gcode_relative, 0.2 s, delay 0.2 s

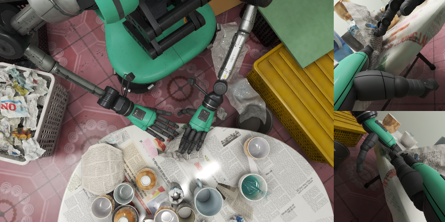R 388 -259 380, 33 17 -93, 83 42 37, 29, tips 55 104 75, 27 143 97, 4 153 102, -18 145 98, -40 123 85. L 493 -173 347, 17 -40 -90, -39 81 -43, 96, tips 83 -10 103, 27 -144 97, 4 -153 102, -17 -144 99, -40 -123 85. Camera 495 -291 1375, -12 9 -99, 58 81 0

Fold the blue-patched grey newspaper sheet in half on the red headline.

T1 G91 G1 X-9.1 Y-4.2 Z-0.1 A0.0 B0.0 C0.0 S29.5
T2 M100 (thumb) 1.9 -0.4 -0.8
